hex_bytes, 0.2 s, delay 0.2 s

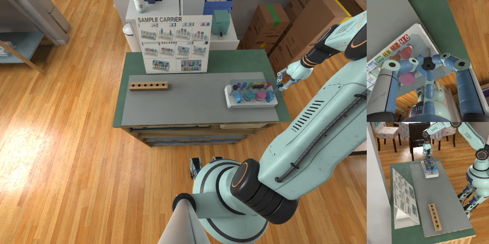R 534 548 427, 1 100 0, 47 0 -88, 20, tips 0 -18 145, 18 7 145, -13 12 144. Base. Camera 1493, 0 93 36, 100 0 0

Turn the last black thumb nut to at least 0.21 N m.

8008008007FD7FA8A9F698008008007F28027F47F17FC800800800800
